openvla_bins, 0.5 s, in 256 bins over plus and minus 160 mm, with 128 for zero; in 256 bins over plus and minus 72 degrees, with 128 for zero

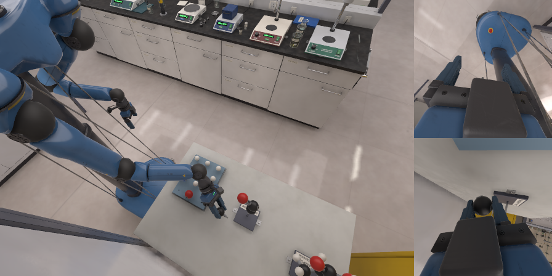R 63 345 886, 45 87 20, 55 -45 70, 41. L -474 -113 1219, 7 53 84, 5 84 -54, 94. Base. Camera 1002, -6 -53 -84

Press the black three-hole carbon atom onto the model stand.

152 112 89 82 125 84 85 128 128 128 128 128 128 255 128 128 128
